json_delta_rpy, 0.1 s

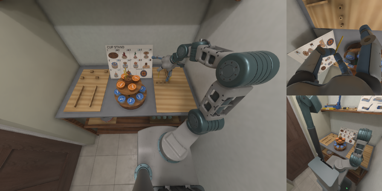R 585 16 217, 43 35 -83, -64 77 -1, 1, tips 0 -9 157, 102 0 153, 0 11 157, -103 0 153. Base. Camera 10 161 729, 54 -1 -84, -2 -100 0

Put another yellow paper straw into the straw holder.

{"arm": {"position": {"x": -8.2, "y": 16.0, "z": 15.1}, "rotation": {"roll": 0.1, "pitch": 0.4, "yaw": -2.3}, "grip": 0.00}}
